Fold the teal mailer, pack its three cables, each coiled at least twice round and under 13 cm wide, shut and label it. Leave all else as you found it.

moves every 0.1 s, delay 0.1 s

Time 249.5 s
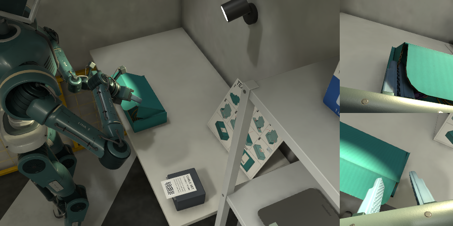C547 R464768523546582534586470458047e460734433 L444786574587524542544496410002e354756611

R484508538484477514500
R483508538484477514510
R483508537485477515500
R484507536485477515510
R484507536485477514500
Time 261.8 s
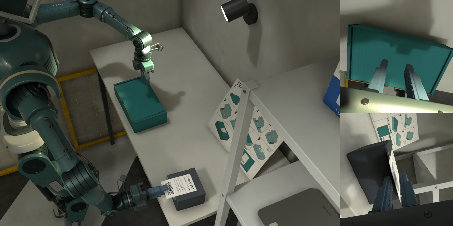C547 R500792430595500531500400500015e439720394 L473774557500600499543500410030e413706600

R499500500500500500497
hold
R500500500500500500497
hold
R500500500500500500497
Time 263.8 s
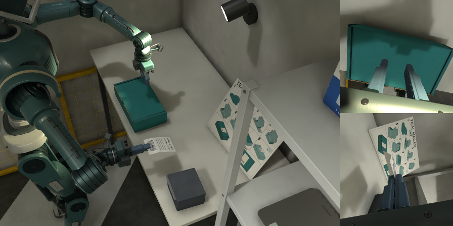C547 R480782476593505536504400502000e446728404 L472774557500600500543500410030e413706600

R483501553500498501500e513528534
R483500553499498501500e511527537
R483500552499498501500e508526539
R483500552500498500500e506526541
R483500553500498500500e503525543
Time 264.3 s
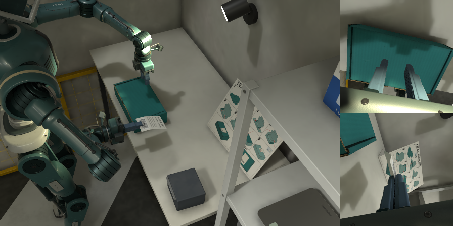C547 R470782505592506539505400503000e451743425 L472775557500600500543500410030e413706600

R483500553500497501500e500522544
R483500552e498519544
R483501548500498501500e495517543
R483502544e492515540
R483502540e490513537 L500500500
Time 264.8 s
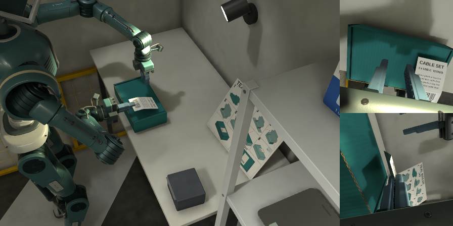C547 R461782532591507542506400503000e449753449 L472774557500600500543500410030e413706600

R485502534e490511532
R491502519
R497501506
hold
hold
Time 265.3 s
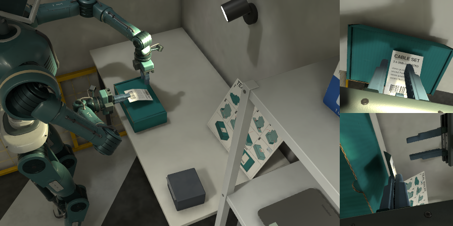C547 R457783541590507542507400503000e446756458 L472774557500600499543500410030e413706600

hold
hold
hold
R500500499
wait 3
R504505500 L502508495
R507510499 L503516490
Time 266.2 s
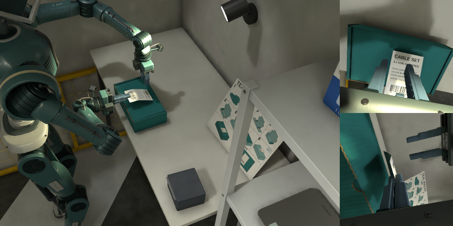C547 R457784541590507542507400503000e446756457 L473776556500600499543499410030e414707599

R505512499499500502500 L504520488
R500512499498499503500 L504519488
R498512499498500504500 L504519488
R497511499498500504500 L504519489
R498506500 L502521493
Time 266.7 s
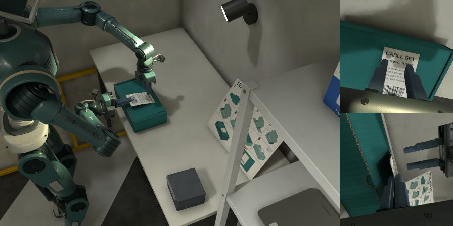C547 R458790540590513542512401506000e445758456 L475786549500600499543500410030e416713592

L501522498e501508493
L500519500
R500500500500500501510 L500514501
R499500500500500501507
R499499500500500500505 L500504500
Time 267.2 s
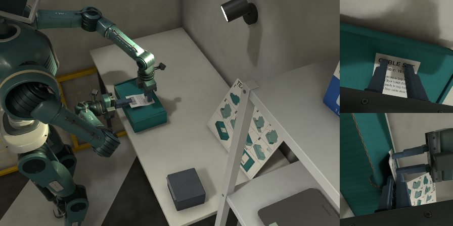C547 R457791540590514542513401506007e444757456 L475794549500600499543499410030e417716590

R499499500
R499498499
R494498496
R487499494
R482500492e496504499
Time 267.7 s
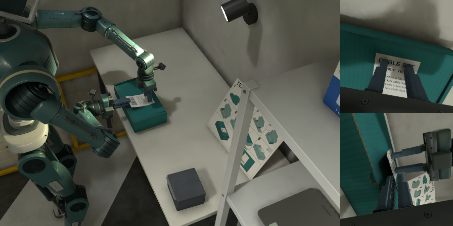C547 R454790539590514542513401506006e444758455 L475794549500600500543499410030e417716590

R481499489500500500505e497504498 L499503500
R489498482499500501500 L496497498
R497497476499500502504 L491491496
R500497472499500503500e501496471 L483491492
R500497472499500503504e497497467 L476498489
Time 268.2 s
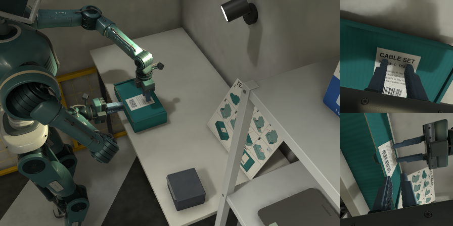C547 R449789528589518542516402508015e444758447 L471792547500600499543499410030e416715593

R501497472499500502500 L483507492
R501497474499500502500 L494511497
R501498484 L499509499
R502499492500501501507 L499502500
R509498484499500502500 L496496498
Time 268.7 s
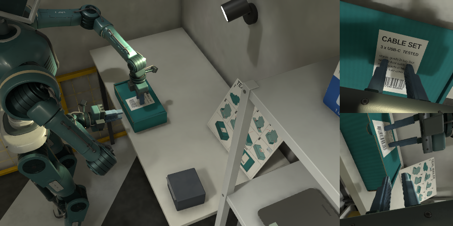C547 R450787517588521542519402509026e444755436 L467794545500600499543499410030e415716594

R517496470498500504507 L491491496
R520495462497500505500 L483491491
R520494461497500506506e507467460 L476498489
R520494462497500506500e505463461 L483507493
R518495465498500505500 L494512498
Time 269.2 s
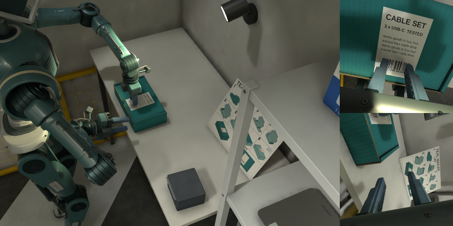C547 R460784499586532541529405514039e447740415 L458793541500600500543500410030e413716597

R512497478 L499509499
hold
hold
R500500500
hold
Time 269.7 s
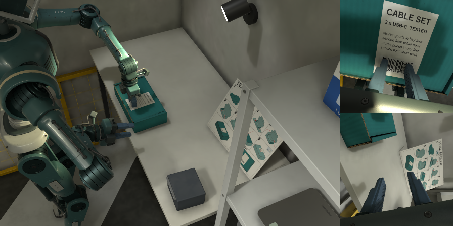C547 R463784493585534540531406515039e446734409 L458794541500600500543500410030e413717597

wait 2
L500500499
L500499499
L500501499
L500504500e501498499
hold
L500503501
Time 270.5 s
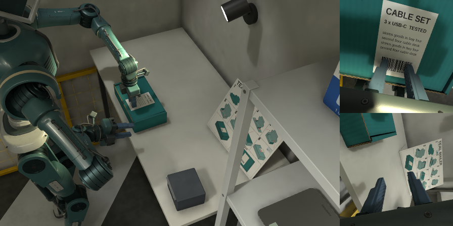C547 R463784493585534540531406514039e446734409 L458794541500600500543499410030e414716596

L502498501
L505493503
L512492506
L517496509
L517501508
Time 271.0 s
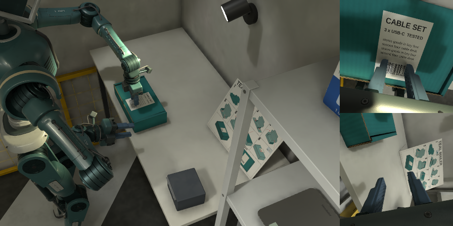C547 R463784493585534540531406515039e446734409 L463792543500600500543500410030e414715596

L514505506
L508508504
L503509501
hold
hold
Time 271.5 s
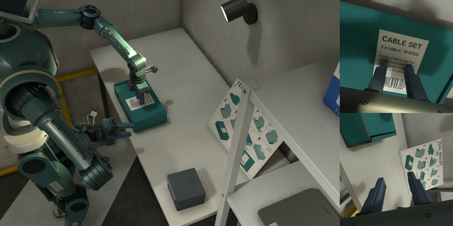C547 R462783493585534540530406515039e446734409 L466794545500600499543499410030e415717594

L501499501
L503493502
L511493505
L517496507
L518500508
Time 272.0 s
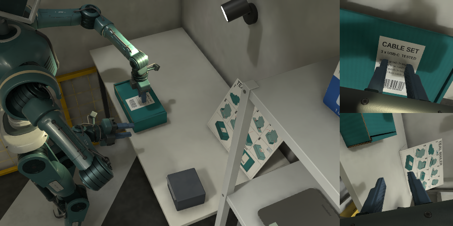C547 R463784493585534540531406515039e446734409 L471792547500600499543500410030e416716593

L516503508
L509507504
L503509501
L500507500
L500505501
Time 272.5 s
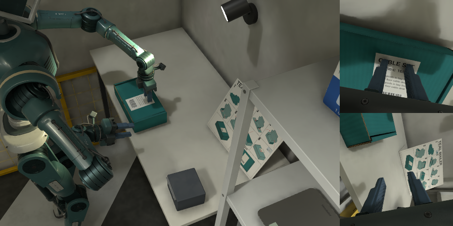C547 R463783493585534540530406514039e446734409 L475794549500600499543499410030e416717590

L500500501e502494500
L500494501e501493502
L500493500
hold
hold
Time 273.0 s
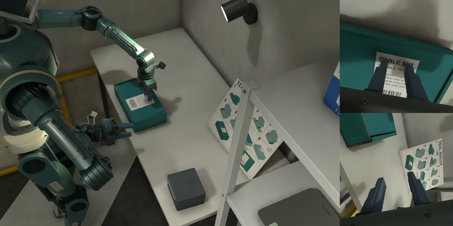C547 R463784493585534540531406515039e446734409 L475792549500600499543500410030e417716590

hold
L488495495
L476489489
L472487487
L472487488
L471488493e494491514
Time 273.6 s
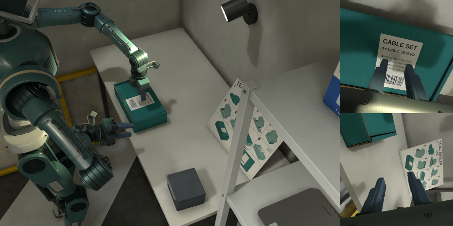C547 R463784493585534540531406515039e446734409 L465788544500600500543499410030e414713597

L471489501500500500504e492489517
L471489519
L471489535500500501506
L470489544
L470489545500500501503
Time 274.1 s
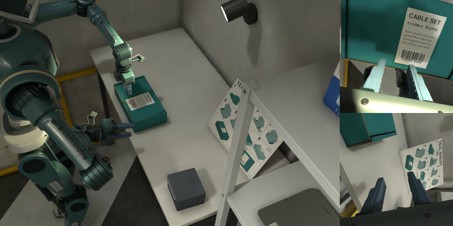C547 R463784493585534540531406515039e446734409 L449781553500600500543500410039e403707613

L470489546e460486537
L470489546500500500504
L470489545
L470489545500500501504
L470489545
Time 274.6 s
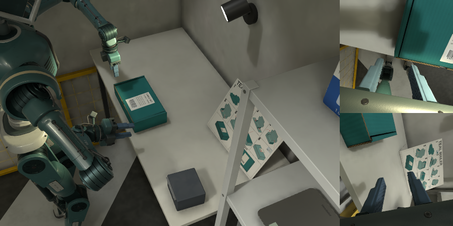C547 R463784493585534540531406515039e446734409 L433775578501600499543499410050e378702630

L472489542
L482493526
L494498508
hold
hold
